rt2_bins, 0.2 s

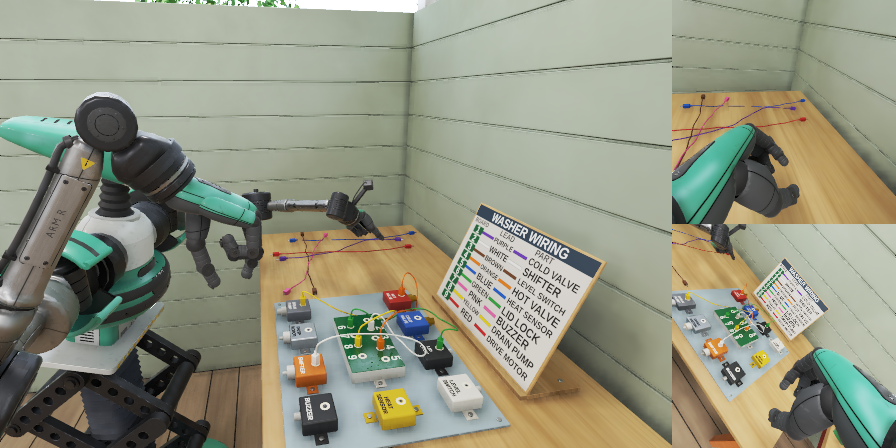R 416 -390 378, 1 0 -100, 85 52 1, 15, tips 15 26 125, 15 68 125, 7 44 74, -10 40 66, -21 39 59. L 697 303 177, 70 10 -71, 14 -99 0, 15, tips 15 -25 124, 15 -68 125, 7 -43 74, -10 -40 66, -21 -40 59. Base. Camera 544 -842 594, 1 95 -32, 100 -2 0

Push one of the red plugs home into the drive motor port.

0 128 128 128 128 128 128 214 128 128 128 128 128 128 128 128 128 128 128 128 128 128 128 128 128 128 128 128 128 214 128 128 128 128 128 128 128 128 128 128 128 128 128 128 128 138 164 128
